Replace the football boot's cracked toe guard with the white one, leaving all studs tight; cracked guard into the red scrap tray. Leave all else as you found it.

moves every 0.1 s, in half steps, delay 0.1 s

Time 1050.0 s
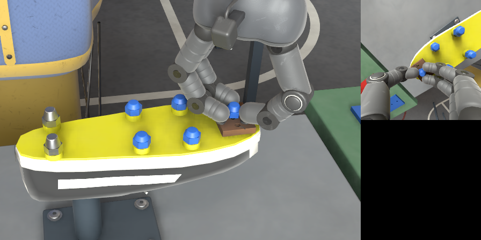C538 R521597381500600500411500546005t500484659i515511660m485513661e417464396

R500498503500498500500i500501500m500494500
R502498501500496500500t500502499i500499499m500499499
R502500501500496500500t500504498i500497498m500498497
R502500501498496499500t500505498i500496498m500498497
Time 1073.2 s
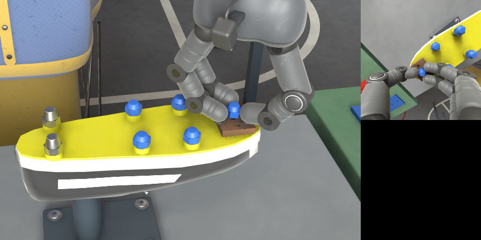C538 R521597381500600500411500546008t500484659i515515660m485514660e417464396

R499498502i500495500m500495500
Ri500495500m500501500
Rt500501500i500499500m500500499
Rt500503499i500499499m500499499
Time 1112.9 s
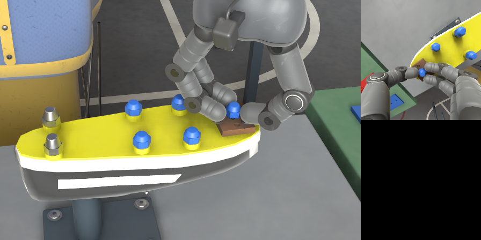C538 R521597380500600500410500544010t500484659i515516660m485516660e416464396

Ri500495500m500495500
Ri500495500m500495500
Ri500495500m500495500
Rt500501500i500499500m500498500
R502498501500498500500t500503499i500500499m500499499
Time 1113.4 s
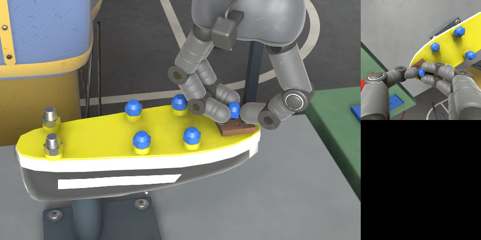C538 R520597381500600500410500544006t500482659i515510660m485511661e416464396

Rt500505498i500499498m500498498
R502498501500498500500t500503498i500498498m500497498
Rt500500499i500499500m500499500
Rt500497501i500500501m500500501
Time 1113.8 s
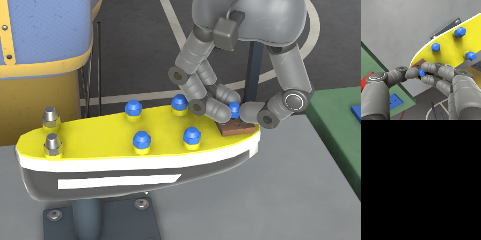C538 R521597381500600500410500543004t500484658i515511660m485512660e416464396

Rt500496501i500502501m500502501
Rt500495501i500503500m500503500
Rt500495500i500505500m500505500
Rt500496500i500510500m500510499
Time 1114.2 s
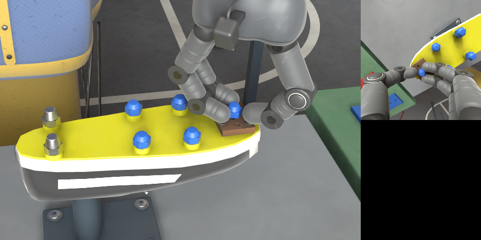C538 R521597381500600500410500543011t500480659i515513660m485514661e416464396

Rt500499500m500509499
Ri500505500m500505499
Rm500501500
Rm500499500
Ri500499500
Rm500499500
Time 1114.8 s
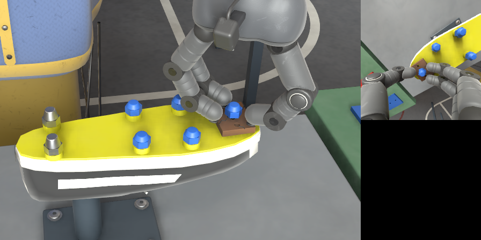C538 R521597381500600500410500543021t500478659i515521661m485521660e416464396

R498498503500502500500t500505500i500495500m500496500
Ri500494500m500495500
Rm500495500
Rt500504500i500494500m500495500
Ri500494500m500495500
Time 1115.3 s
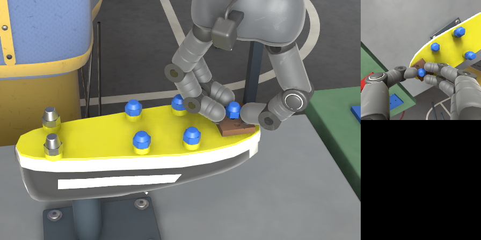C538 R520597381500600500410500544011t500482659i515515661m485516660e416464396

Rt500499499i500494499m500495500
R500498503i500494499m500495500
Ri500500499m500495499
Rt500501500i500499500m500498500
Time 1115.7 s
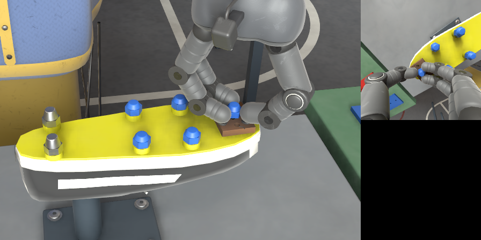C538 R520597381500600500410500544006t500482659i515510660m485511661e416464396

Rt500503499i500498499m500499499
R502498501500498500500t500505498i500496498m500498498
Rt500503499i500498499
Rt500499500i500499500m500499500
Rt500498500i500501500m500501500
Rt500496500i500503500m500502500
Rt500496500i500504500m500504500
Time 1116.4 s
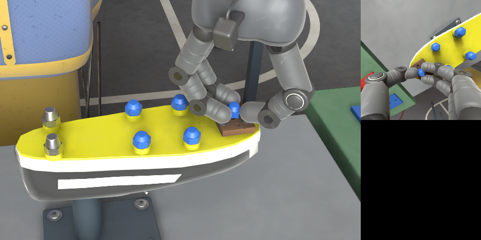C538 R520597381500600500410500543006t500483658i515510661m485512660e416464396

Rt500495500i500505500m500505500
Rt500496500i500510500m500509500
Rt500499500i500508500m500507500
Ri500505500m500504500
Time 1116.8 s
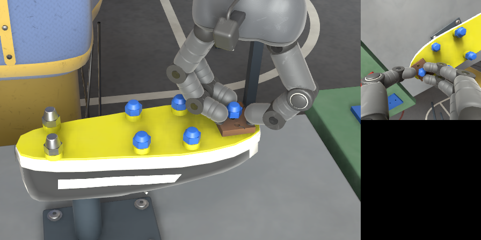C538 R521597381500600500410500543019t500477658i515518660m485519660e416464396

Ri500501500
hold
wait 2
R499498502498502499500t500504500i500495499m500495499
R499498502498504499500t500505500
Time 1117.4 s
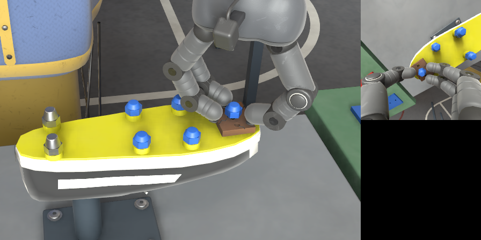C538 R521597381500600500410500543021t500478658i515521661m485521660e416464396

Ri500495500m500495500
Rt500503500i500495500m500495500
Rt500503500i500495500m500495500
Rt500503500i500495500m500495500
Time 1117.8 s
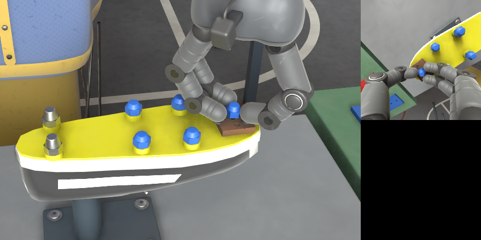C538 R520597381501600500410501545009t500483659i515514660m485515660e416464396

Rt500499500i500495500m500495500
Rt500498500i500495500m500495500
Ri500500499m500494500
R500498503499498502500t500503499i500500499m500499499
R502498501499496502500t500505498i500499499m500499498
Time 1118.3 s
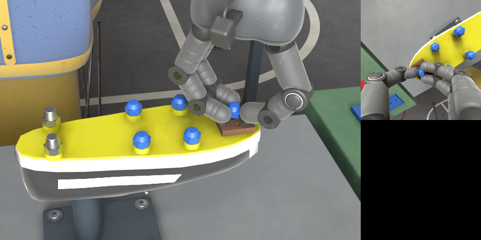C538 R520597381501600500410501545006t500482659i515510660m485510661e416464396

Ri500498499m500499498
Rt500500499i500499500m500499500
Rt500497501i500501500m500499501
Rt500495500i500502500m500501500
Rt500495500i500504500m500503500
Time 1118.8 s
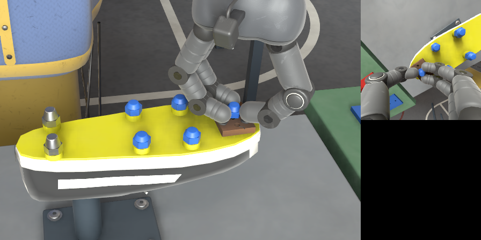C538 R520597381500600499410500543006t500483658i515511660m485512661e417463397

Rt500495500i500505500m500504500
Rt500496500i500509500m500511499
Rt500499500i500507500m500511499
Rm500507499
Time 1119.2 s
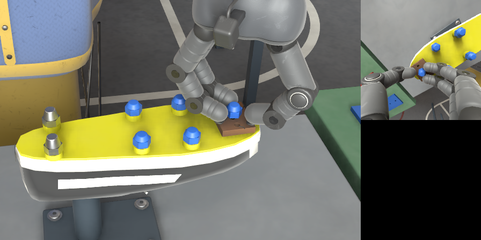C538 R521597381500600499410500543017t500477658i515516660m485516661e417463397

Rt500501500m500501500
Rm500498500
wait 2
R500498503500502500500t500504500i500496500m500496500
Rt500505500i500495500m500495500
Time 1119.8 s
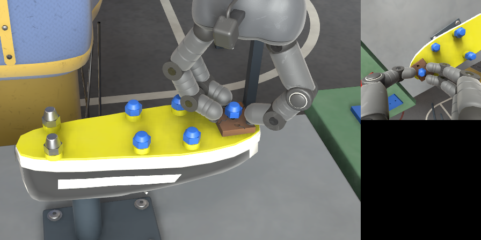C538 R520597381500600499410500543021t500478658i515521660m485521660e417463397

R500498503500502500500i500495500m500495500
Rt500503500i500495500m500495500
Rt500503500i500495500m500495500
Rt500503500i500495500m500495500
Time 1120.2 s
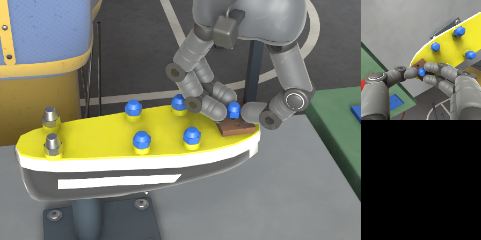C538 R521597381500600499410500544010t500483658i515515660m485515660e417464397

Rt500504500i500495500m500495500
Rt500498500i500500499m500495500
Ri500501500m500495500
R499498502500498500500t500502499i500498499m500499499
Rt500505498i500496499m500498498
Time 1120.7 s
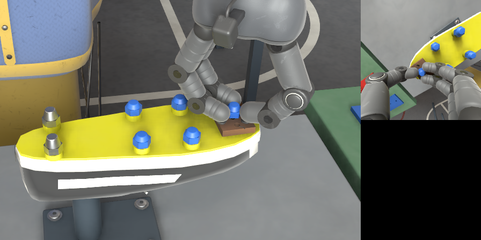C538 R520597381500600499410500544006t500483659i515512660m485510661e417464397

R502498501500498500500i500496498m500498497
Rt500502498i500500499m500500498
Rt500497500i500505500m500506500
Rt500494500i500509500m500509500
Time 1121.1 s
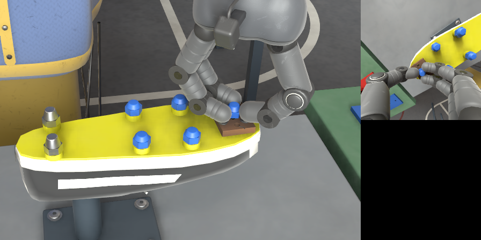C538 R521597381500600500410500543005t500485658i515512660m485511660e417464397

Rt500493500i500509500m500509500
Rt500496500
Ri500502500
hold
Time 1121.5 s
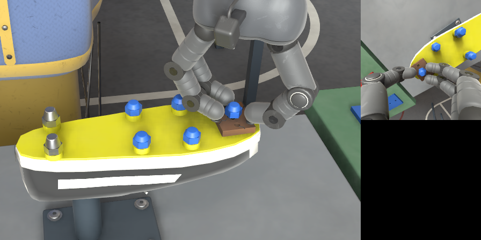C538 R521597381500600500410500543020t500478658i515520660m485520660e417464397

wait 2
R499498502m500499500
R499500502500502500500t500505500i500496500m500496500
Ri500495500m500495500
R499498502500502500500m500495500
Rt500503500i500495500m500495500
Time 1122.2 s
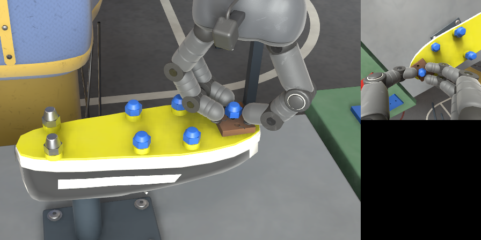C538 R521597381500600500410500544014t500481658i515518660m485518660e417464396

Rt500503500i500495500m500495500
Rm500495500
Rt500498500i500495500m500495500
Ri500495500m500495500
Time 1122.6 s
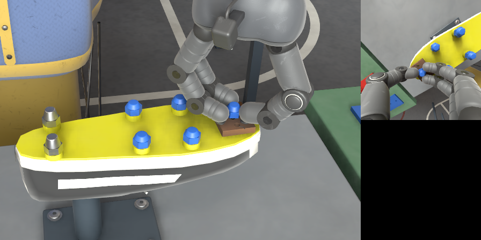C538 R520597381500600500410500544006t500484659i515512660m485513660e417464396

Ri500499500m500494499
R500498503500498500500t500502499m500499498
Rt500505499i500499499m500498498
R502498501500498500500t500505498i500498498m500498498
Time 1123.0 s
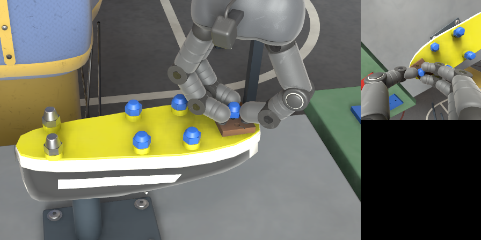C538 R520597381500600500410500543005t500483658i515510660m485511660e417464396

Rt500502499i500501499m500500499
Rt500497500i500506500m500505500
Rt500494501i500510501m500509500
Rt500494501i500509501m500509500
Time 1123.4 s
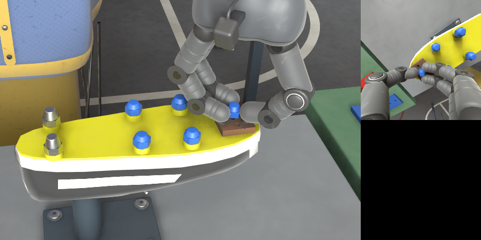C538 R521597381500600500410500543009t500483658i515513660m485514660e417464396

Rm500506500
Rm500502500
hold
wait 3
R502498501500504500500t500506500i500495500m500496500
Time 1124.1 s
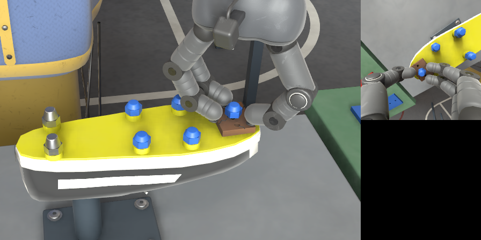C538 R520597381500600500410500543021t500477659i515521661m485521660e417464396

Rm500495500
Rt500506500i500494500m500495500
Rt500504500i500494500m500495500
Rt500503500i500494500m500495500
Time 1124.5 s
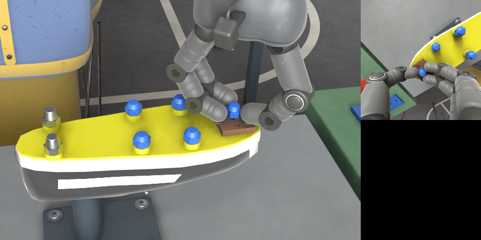C538 R521597380500600500410500545008t500484659i515515661m485515660e417464396

Rt500500499i500494500m500495500
Rt500498499i500499499m500495500
Rm500494499
Rt500501499i500498499m500499499
R499500502500498500500t500503499i500496499m500498498
Rt500505498i500495498m500497498
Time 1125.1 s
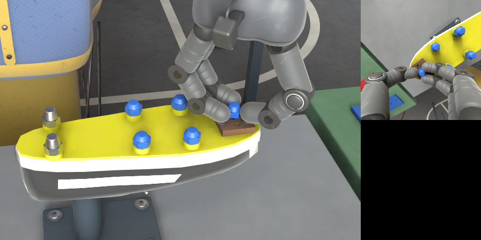C538 R521597381500600500410500544006t500483658i515512660m485511661e417464396

R502498501500498500500t500504498
R502498501500498500500t500501500i500500499m500499500
Rt500498500i500502500m500501500
Rt500496500i500503500m500503500
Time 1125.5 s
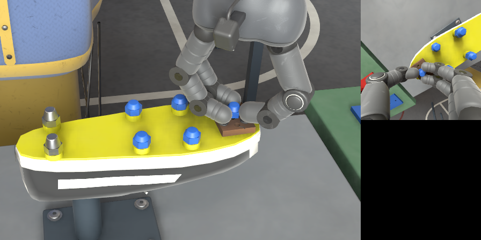C538 R521597381500600500410500543004t500485658i515511660m485511660e417464396

Rt500495500i500504500m500504500
R499498502t500495500i500505500m500505500
Rt500496500i500509500m500509500
Rt500498500i500507500m500508500
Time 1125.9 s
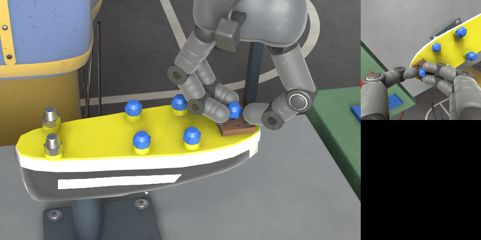C538 R521597381500600500410500543013t500480658i515514660m485515660e417464396

Ri500504500m500504500
hold
Rm500499500
hold
R500498503500502500500
Rt500505500i500496500m500496500
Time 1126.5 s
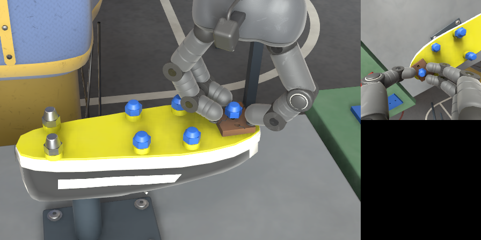C538 R521597380500600500410500543021t500477658i515521660m485521660e417464396

R500496503498502499500i500495500m500495500
Ri500495500m500495500
R499498504500502500500t500503501i500495500m500495500
Rt500503501i500495500m500495500
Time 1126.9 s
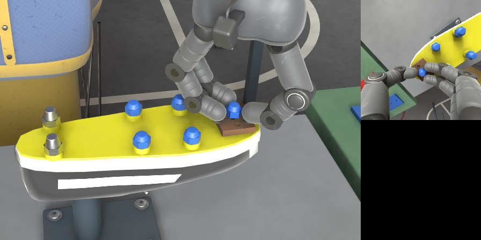C538 R521597381500600499410501544012t500482658i515517660m485517660e416464396

Rt500503500i500495500m500495500
Rt500498500i500495500m500495500
Ri500500499m500495500
R499498502500498500500t500501499i500499499m500499499
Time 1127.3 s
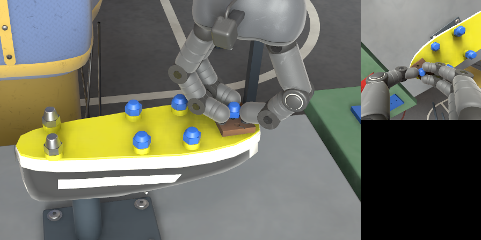C538 R521597381500600500411500545006t500483659i515512661m485511661e416464396

Rt500504498i500498498m500499498
R502498501500498500500t500505498i500497499m500499498
R502496501500498500500t500503499i500498499
R499496502500498500500t500499500i500499500m500499500
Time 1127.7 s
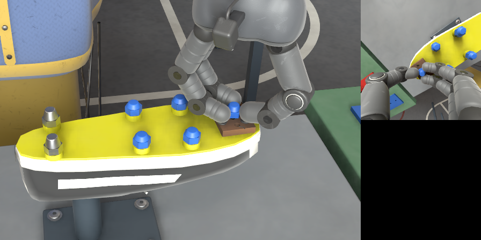C538 R521597381500600500410500543004t500485658i515512660m485511660e416464396

Rt500498500i500501500m500500501
Rt500496500i500503500m500502500
Rt500496500i500504500m500504500
Rt500495500i500505500m500505500
Ri500507500m500510500
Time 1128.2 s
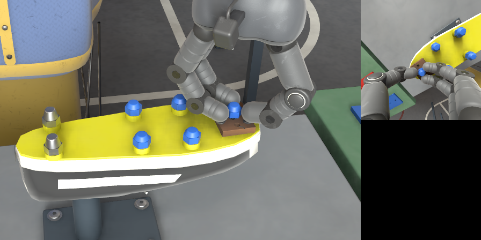C538 R521597381500600500410500543010t500481658i515514660m485513660e416464396

R500498503i500505500m500507500
hold
Rm500501500
hold
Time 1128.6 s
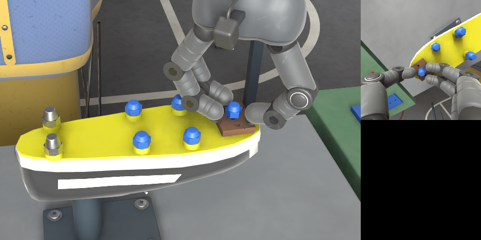C538 R521597381500600500410500543021t500477658i515520660m485521660e416464396

Rt500501500
hold
R500498503500504500500t500505500i500496500m500495500
Ri500495500
Rt500504500i500495500m500495500
Rt500503500i500495500m500495500
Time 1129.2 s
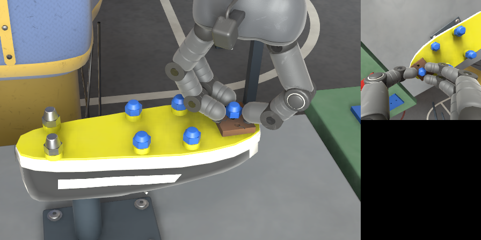C538 R521597381500600500410500544012t500482658i515516660m485516660e416464396

R499498502t500503500i500495500m500495500
Rt500503500i500495500m500495500e505498504
Rt500499500i500499500m500494500
Rm500494500
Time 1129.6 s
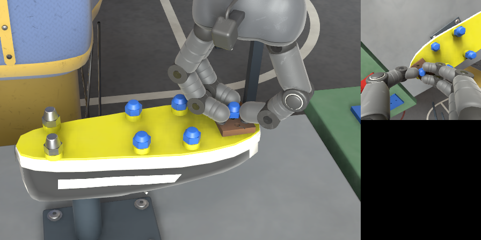C538 R521597381500600500410500544006t500484659i515512661m485512661e416464396

Rt500501499i500498499m500499499
Rt500504498i500496498m500500498
R502498501500498500500m500499497
Rm500498498
R499498502498498499500t500502499m500498499
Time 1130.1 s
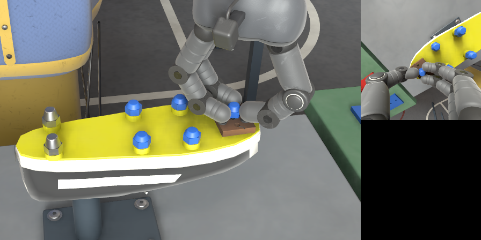C538 R521597381500600500410500544004t500485658i515512660m485511660e417463397

Rt500501500i500499500m500499500
R499498502500498500500t500499500i500501500m500501500
Rt500497500i500503500m500503500
Rt500496500i500504500m500504500
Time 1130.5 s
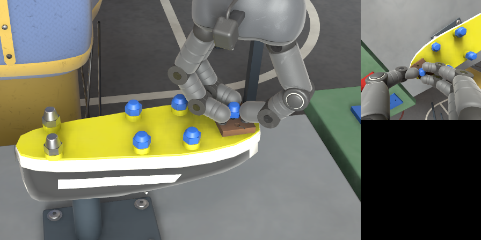C538 R521597381500600500409500542006t500483658i515513660m485511660e417463397

Rt500495500i500505500m500505500
Rt500496500i500507500m500509500
hold
Rm500504500
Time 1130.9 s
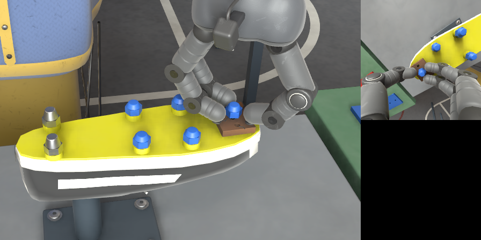C538 R521597381500600500409500542017t500479658i515518660m485518660e416463397

hold
hold
R502496501499502502500
R502496501499506502500t500505501i500496500m500496500
Rt500506501i500495500m500495500
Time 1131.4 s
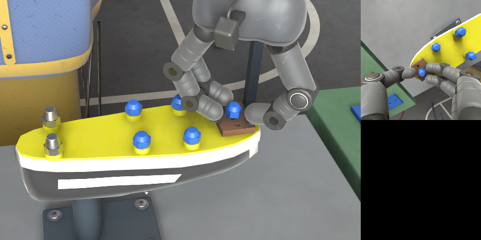C538 R521597381500600500410500543020t500478658i515521660m485521660e417463397

Ri500495500m500495500
Rt500504500i500495500m500495500
Rt500503500i500495500m500495500
Rt500503500i500495500m500495500
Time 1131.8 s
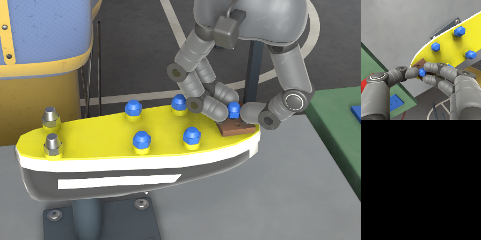C538 R521597381500600500411500545007t500485659i515514660m485514660e417463397

Rt500498500i500495500m500495500
Ri500500499m500495500
Rt500500499i500499499m500497499
R500498503500498500500t500504498i500498498
R502498501500496500500t500505497i500496498m500497497
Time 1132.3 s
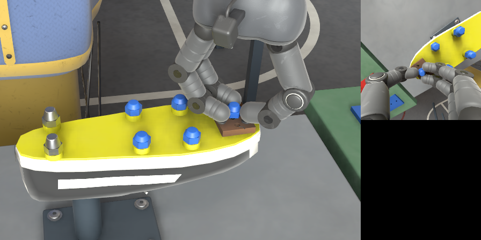C538 R521597381500600500410500544005t500484659i515512660m485511661e417463397

R502498501500496500500t500504498i500497499m500498498
Rt500501500i500499500m500499500
Rt500498501i500501500m500501501
Rt500496501i500503500m500502501
Rt500495500i500504500m500503500
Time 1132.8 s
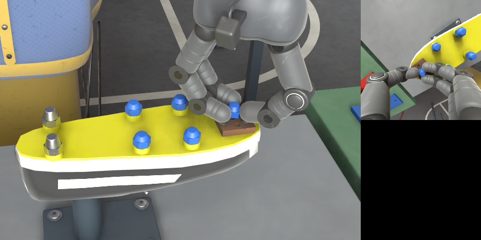C538 R521597381500600500410500543006t500484659i515513660m485512661e417463397

Rt500494500i500505500m500504500
Ri500508500m500510499
Ri500506500
Ri500503500m500505500
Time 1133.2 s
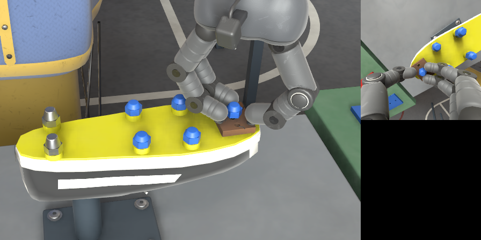C538 R521597381500600500410500543017t500478659i515518660m485517661e417463397

Rm500501500
Rm500499500
hold
R498498503500502500500
R496498502500504500500t500505500i500496500m500496500
Ri500495500m500495500
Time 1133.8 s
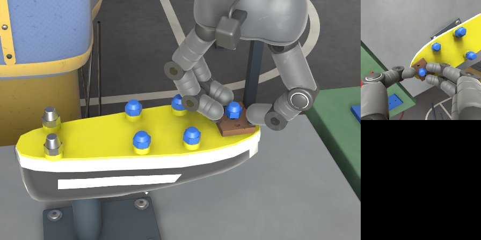C538 R521597381500600500410500543021t500477659i515521660m485521660e417463397

Rt500505500i500495500m500495500
Rt500504500i500495500m500495500
Rt500503500i500495500m500495500
Rt500498500i500495500m500495500
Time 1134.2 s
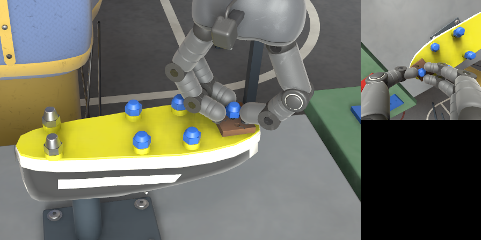C538 R520597381500600500410500544009t500483659i515515660m485515660e417463397

Ri500495500m500495500
Ri500495500m500494500
Rt500501499i500499499m500499499
R502498501500498500500t500504498i500499498m500499498
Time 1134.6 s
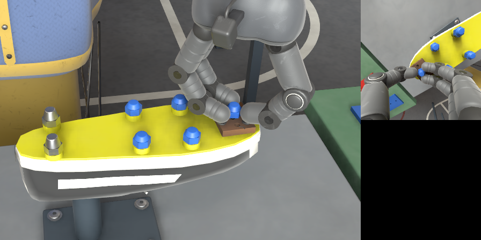C538 R520597381500600500410500544007t500481659i515510661m485511661e417463397

R502498501t500505498i500498498m500498498
R502498501500498500500t500505498i500497498m500496498
Rt500502499i500500499m500499499
Rt500497500i500506500m500505499
